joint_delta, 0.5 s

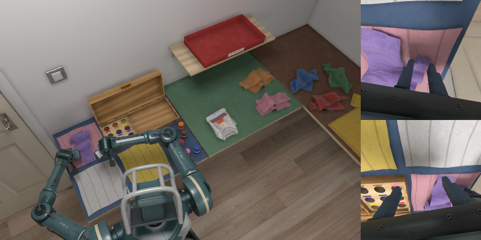R joints 93 5 -90 79 77 -82 62, 525 63 110, 30 8 -95, -23 97 1, 80. L joints 83 38 -91 74 74 -61 29, 642 228 26, 41 -7 -91, 19 98 0, 28. Torso joints 260. Base. Camera -279 81 1570, 46 -28 -84, -49 -87 2

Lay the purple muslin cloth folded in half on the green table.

R500499500499500500499500 L485490499482494514496500 B500500500
